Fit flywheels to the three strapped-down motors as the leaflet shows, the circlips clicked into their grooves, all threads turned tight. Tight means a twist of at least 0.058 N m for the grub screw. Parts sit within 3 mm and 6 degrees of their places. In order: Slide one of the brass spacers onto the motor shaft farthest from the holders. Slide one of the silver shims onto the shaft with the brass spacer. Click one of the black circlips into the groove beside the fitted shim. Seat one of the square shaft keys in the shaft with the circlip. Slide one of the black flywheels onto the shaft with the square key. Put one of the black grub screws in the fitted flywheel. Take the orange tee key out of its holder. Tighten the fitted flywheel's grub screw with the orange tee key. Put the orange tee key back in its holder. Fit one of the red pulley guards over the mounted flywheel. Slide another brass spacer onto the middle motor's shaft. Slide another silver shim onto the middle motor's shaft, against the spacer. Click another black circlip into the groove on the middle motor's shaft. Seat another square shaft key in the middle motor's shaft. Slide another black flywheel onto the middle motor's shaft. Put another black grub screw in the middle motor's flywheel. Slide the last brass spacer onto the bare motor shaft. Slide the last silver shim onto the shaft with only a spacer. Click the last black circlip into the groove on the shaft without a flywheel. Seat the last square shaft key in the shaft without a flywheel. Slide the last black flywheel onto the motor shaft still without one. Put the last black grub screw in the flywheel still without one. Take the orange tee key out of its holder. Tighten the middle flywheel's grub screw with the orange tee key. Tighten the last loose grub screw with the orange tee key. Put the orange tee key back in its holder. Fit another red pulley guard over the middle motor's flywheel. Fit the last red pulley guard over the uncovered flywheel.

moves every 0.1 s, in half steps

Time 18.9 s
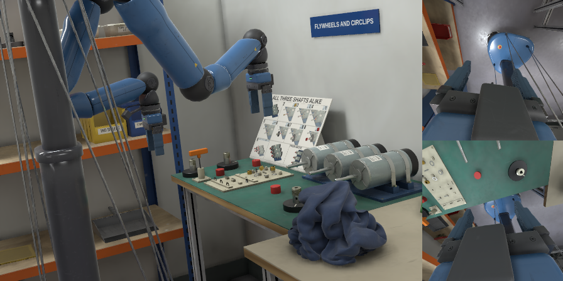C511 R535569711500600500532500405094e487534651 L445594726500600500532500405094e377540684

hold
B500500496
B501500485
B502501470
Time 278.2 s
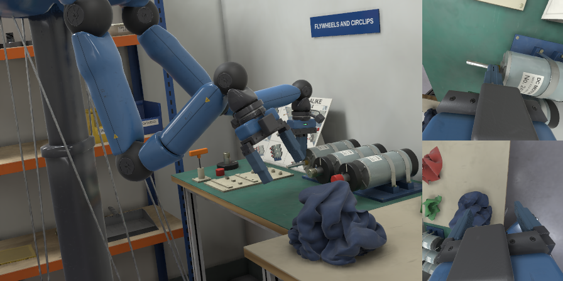C511 R532579556541590483423524440094e447571590 L569617747491599496590510542000e499556722

L504504502
L502506502
L500508500
L500510500
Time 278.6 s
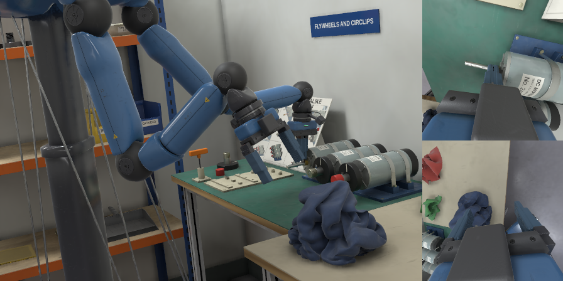C511 R532579556541590483423524440094e447571590 L569618748491599496590510542000e500555722

L502510500
hold
hold
hold
L500500500
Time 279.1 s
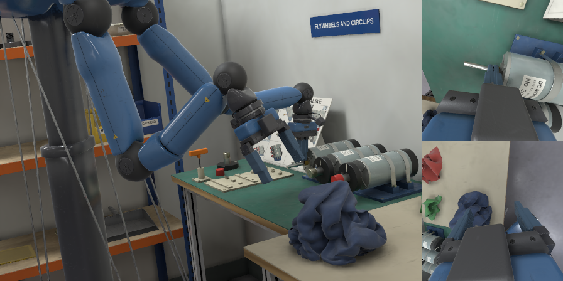C511 R532579556541590484423524440094e447571590 L569619748491599496590510542000e500555722

L500500500500500500510
L498500500498500500509
hold
hold
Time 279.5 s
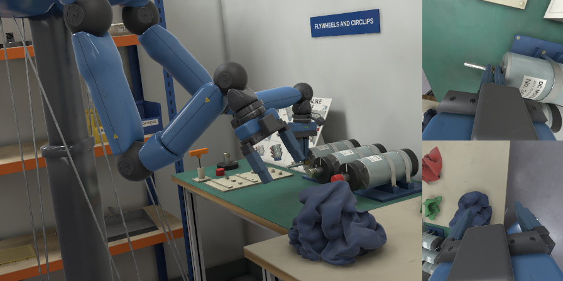C511 R532579556541590483423524440094e447571590 L569619748491599495590511542008e499555723

L500498500502500498500
L498492500506500490500
L496488498509500482500
L490490494508500486500
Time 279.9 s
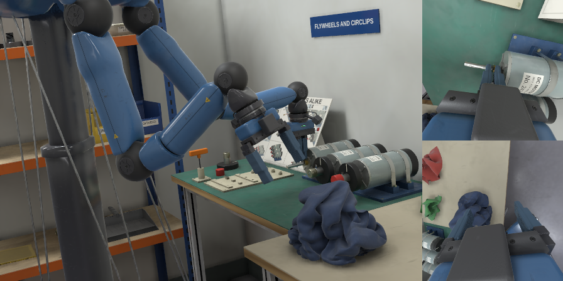C511 R532579556541590483423524440094e447571590 L568617747499600500591501542008e494559720

L486496492
L490506496
L498512500
L500514500
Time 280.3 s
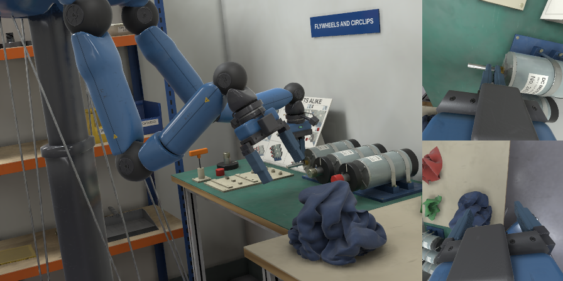C511 R532579556541590483423524440094e447571590 L566618746500600500591500542008e491561719

L500516500
L500524500
L500530500
L500526500
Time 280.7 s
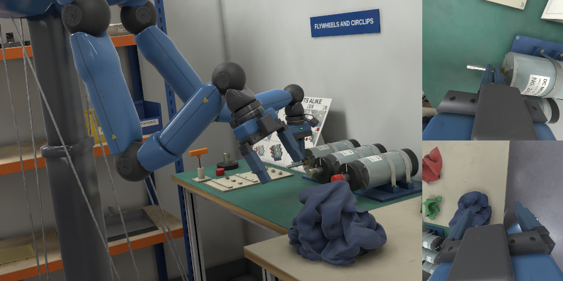C511 R531579556541590484423524440094e447571590 L566619746501600501591498543008e491561719

hold
hold
L500504500
L498482502
L498460504502500494500
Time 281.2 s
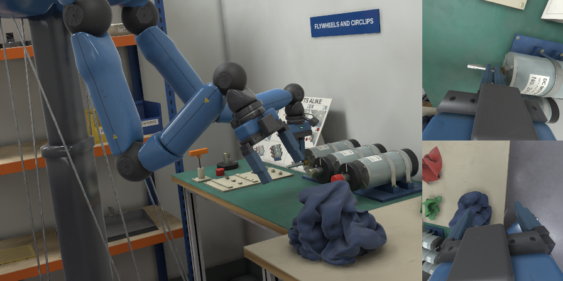C511 R532579556541590483423524440094e447571590 L566618747500600500591499542008e491561719

L488446510506500486506
L457458529507498484500
L426478549507494484500
L406500563508492490500
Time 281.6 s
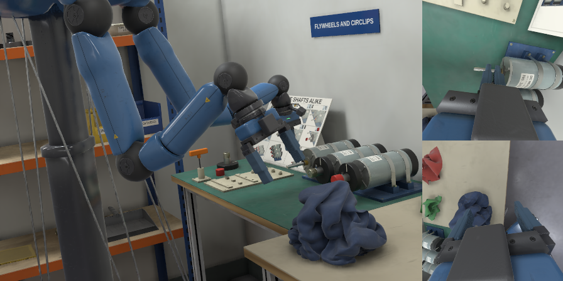C511 R532579556541590484423524440094e447571590 L558609753512599505589486544008e479567717

L396514572506492496500
L392522572504492500500
L392524570504492502500
L390524570502490506500
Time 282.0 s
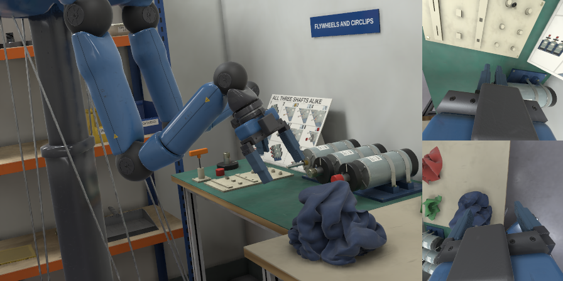C511 R532579556541590483423524440094e447571590 L534614769514599510586483549014e464571715

L390526570500490508500
L390532568498488508500
L396536566496486508500
L412540553492486510500
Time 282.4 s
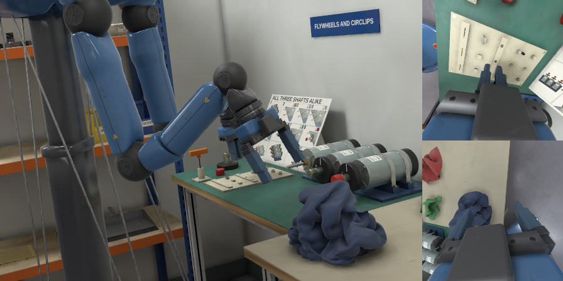C511 R532579556541590484423524440094e447571590 L510620783508599509581489557014e458572715

L431544540490488510500
L459542523490494510500
L480536509490498508500
L492526502494500504500
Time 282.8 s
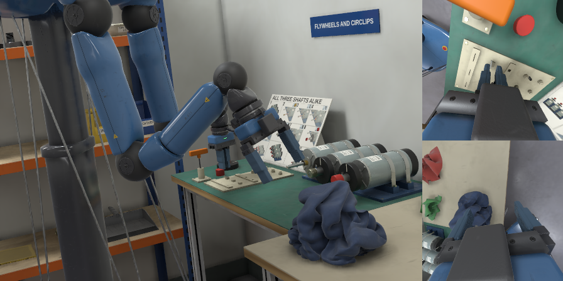C511 R532579556541590483423524440094e447571590 L500629789501600501579499562014e459571720

L498516500
L500510500
L500506500
hold
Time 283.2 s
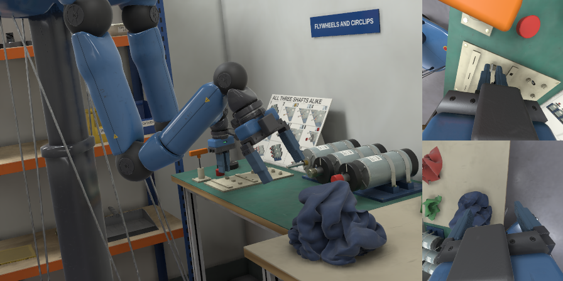C511 R532579556541590483423524440094e447571590 L500632789500600500579500562014e459571720

hold
hold
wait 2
L500512498498498500500
L502524496
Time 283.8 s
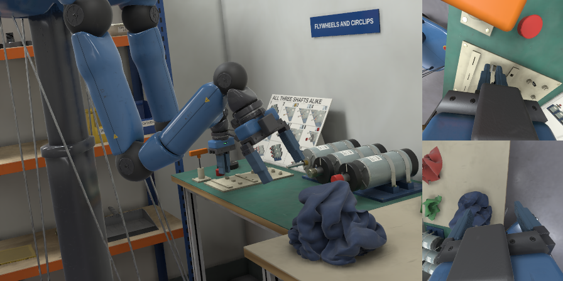C511 R532579556541590483423524440094e447571590 L500634789500600499578500562014e459571721

L502522498500498500500
L500514500
hold
hold
L500500500500500500486
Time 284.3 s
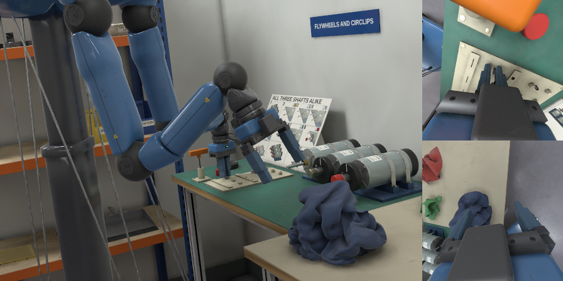C511 R532579556541590483423524440094e447571590 L500637789500600500578500563014e459571721

hold
hold
hold
hold
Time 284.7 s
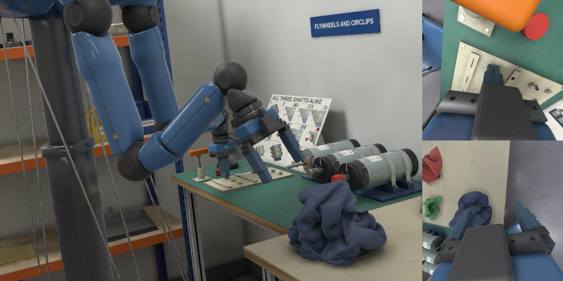C511 R532579556541590483423524440094e447571590 L500637789500600500578500563003e459571721

hold
L502478498504504498500
L510454494508512496500
L537442477514532494500
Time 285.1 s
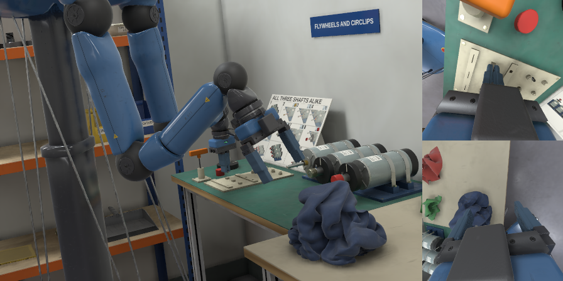C511 R532579556541590483423524440094e447571590 L502630788503600504582495557003e458571719

L567440456516552491500
L586448439512570496500
L596458431510582500500
L600464429508588502500
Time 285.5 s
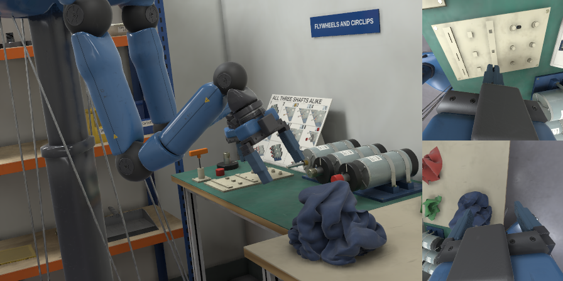C511 R532579556541590483423524440094e447571590 L522619774509599511599490503003e458572713

L600466427506590502500
L602468427504590504500
L602470425504588504500
L601472423504584506500
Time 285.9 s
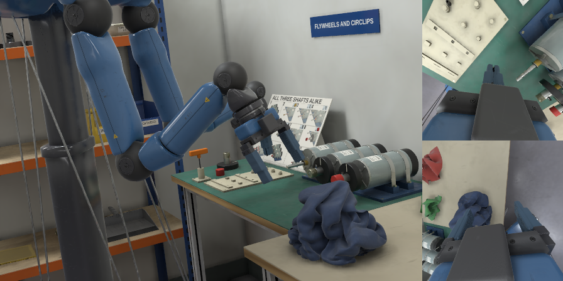C511 R532579556541590483423524440094e447571590 L544612757512599507580494440003e467571714

L598478425502578508500
L584492435498562510500
L566506448496546512500
L539518467494530514500
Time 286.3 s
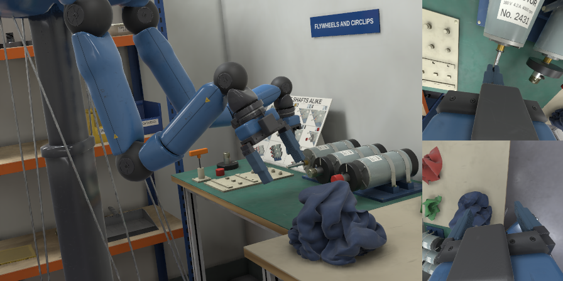C511 R532579556541590483423524440094e447571590 L561612744505600502546499411003e482566716

L513526484494516514500
L502524494496506508500
L500516500
L500510500
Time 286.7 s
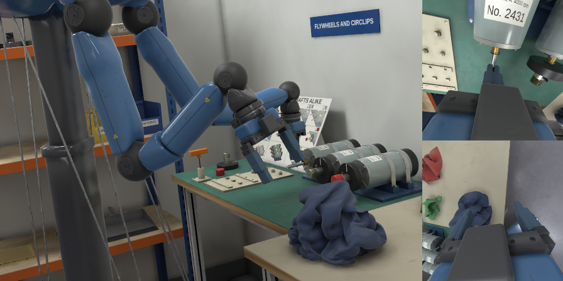C511 R532579556541590483423524440094e447571590 L562616743500600500542500409003e487564717

L500506500
hold
hold
hold
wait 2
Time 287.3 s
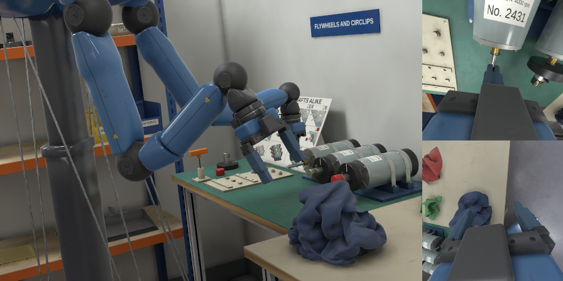C511 R532579556541590483423524440094e447571590 L562617743500600500543500410003e486564717

L500506500496500494500
L502512500492500488500
L502510500494500488500
L502504500496500492500
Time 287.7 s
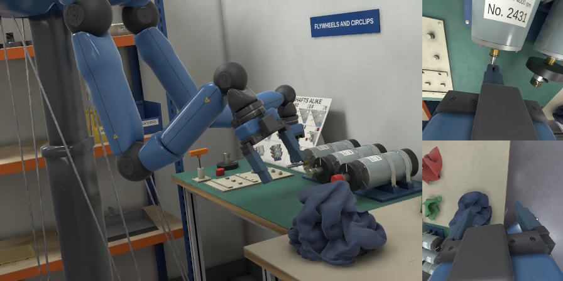C511 R532579556541590483423524440094e447571590 L562619743507600495542493410003e484565717

L502504500496500496500
L500506500
hold
L498502502
hold
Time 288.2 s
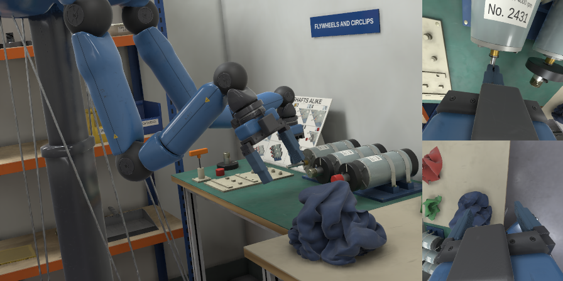C511 R532579556541590483423524440094e447571590 L562620743508599494542491410003e483565717

L498502504
L498502504
L498502504
L498500504504500500500
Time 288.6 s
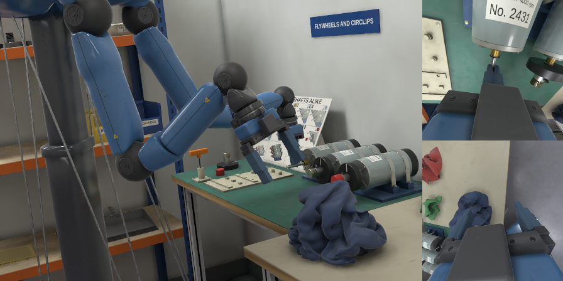C511 R532579556541590483423524440094e447571590 L562620743508599494542491410003e483565717

L496502504506500502500
L496502502510500506500
L496502498514500508500
L494502496
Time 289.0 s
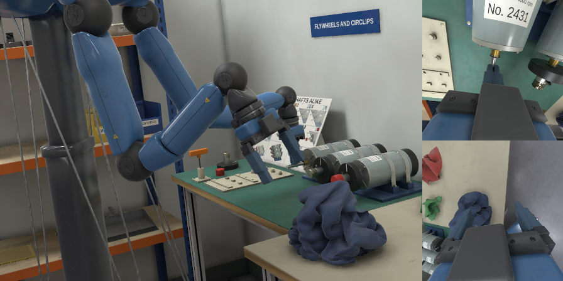C511 R532579556541590484423524440094e447571590 L562620743506600501542499409003e484565716

L494502496
L496502498500500502500
L494502498500500504500
L494502498498500506500
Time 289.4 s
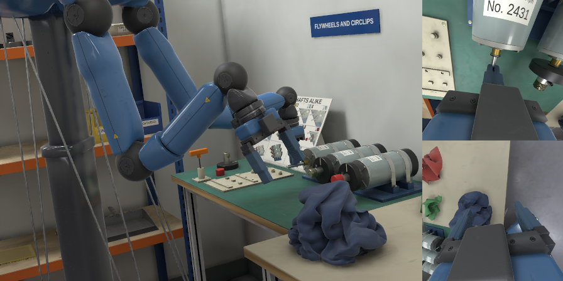C511 R532579556541590483423524440094e447571590 L562620743505600502542500409003e483565715

L496504498496500510500
L498504498496500508500
L500504500
hold
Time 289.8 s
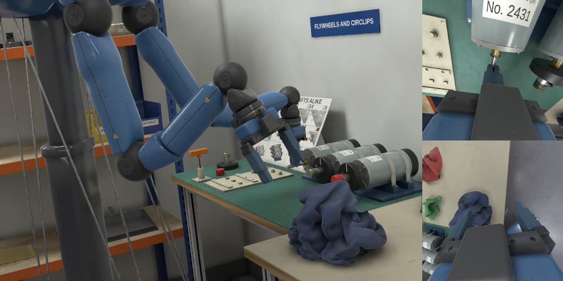C511 R532579556541590483423524440094e447571590 L562620743500600500543500409003e486564716

hold
hold
L500502500
L498500500500500500510
L498500500500500500509
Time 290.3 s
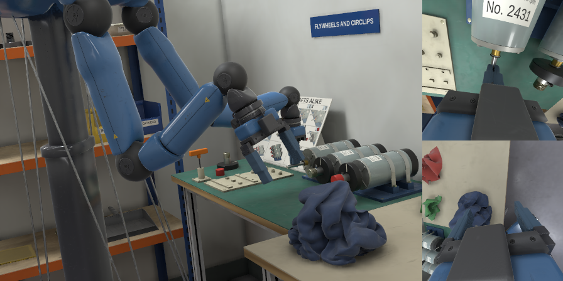C511 R532579556541590483423524440094e447571590 L562620743500600500543500409003e486564716

hold
hold
L500500500
hold
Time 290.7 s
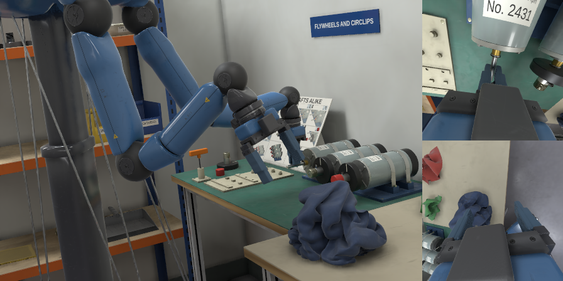C511 R532579556541590483423524440094e447571590 L562620743500600500543500410012e486564716

hold
hold
L498478500
L494456506500496498500
L479456531504486494500
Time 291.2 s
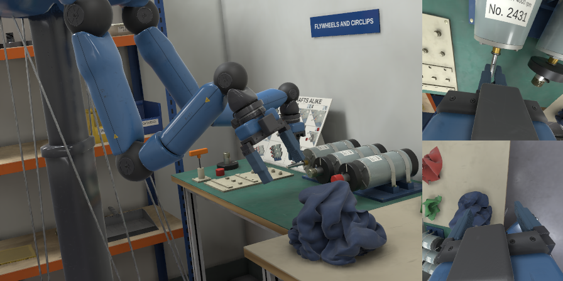C511 R532579556541590483423524440094e447571590 L561616743501600500544500410012e486564717

L460466557508476488538
L449476588512466486500
L446486608514458486500
L446494616514454486500
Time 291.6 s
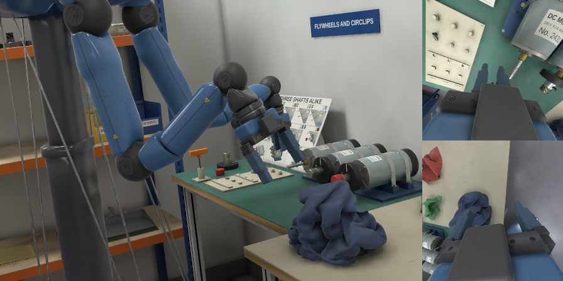C511 R532579556541590484423524440094e447571590 L551610761510599510565501424030e476568718

L448496618514456488500
L448496618512458490500
L446498618512458490500
L442498616512460492500
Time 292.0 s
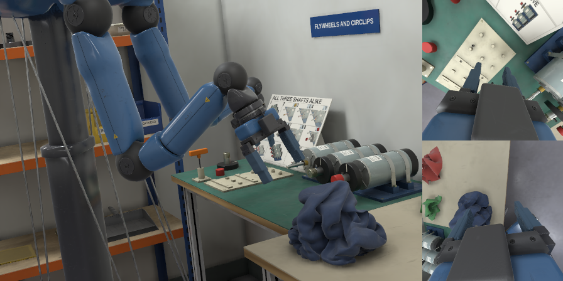C511 R532579556541590484423524440094e447571590 L539609787514597522586499449050e472568723

L440500616510460494500
L440502614510462496500
L436502612508464498500
L434504612508464498500
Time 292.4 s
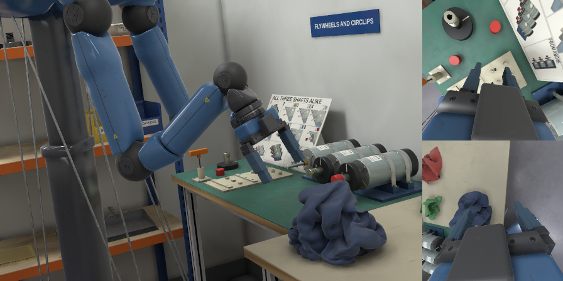C511 R532579556541590484423524440094e447571590 L525610813509594531597498476050e471566732

L434506610506466500500
L433510604504468500500
L433514598502472500500
L445520582500478502500
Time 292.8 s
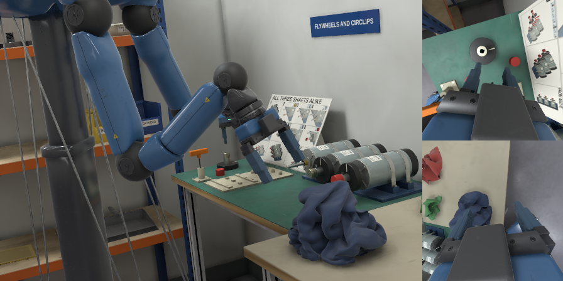C511 R532579556541590484423524440094e447571590 L510612836502594535600498500050e471560745

L458524563498482504500
L475528539498490502500
L489528516500496500500
L496522504
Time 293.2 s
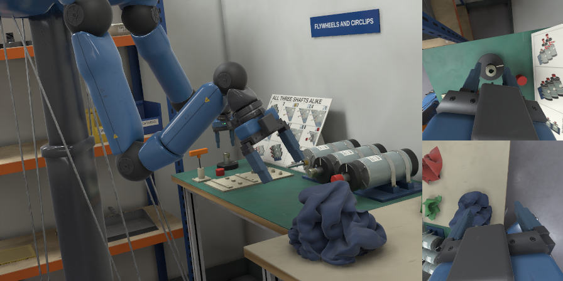C511 R532579556541590483423524440094e447571590 L504619845497594534600500509050e472555753

L500514500
L502508500
L500506500
hold
